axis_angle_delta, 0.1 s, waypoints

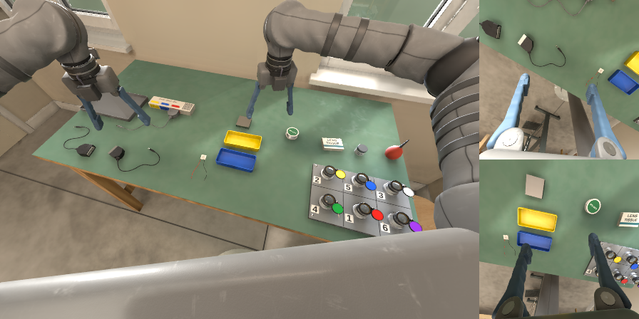R 549 -159 197, 0 0 -100, 2 -100 0, 124. L 524 296 225, 0 0 -100, 2 -100 0, 124. Camera 90 -8 633, 54 -6 -84, -11 -99 0

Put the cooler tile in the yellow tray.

right position: -0.9 1.1 -0.5; gripper: 10.1
